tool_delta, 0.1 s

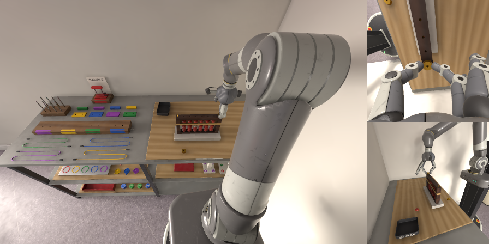R 208 560 552, 0 100 0, 18 0 98, 19, tips 0 -23 175, 30 106 172, 0 19 177, -30 102 173. Base. Camera 774, 0 76 65, 100 0 0

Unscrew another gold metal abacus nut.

R501499500500500452485t500510496i500500500m500485494r500500500 B500500500
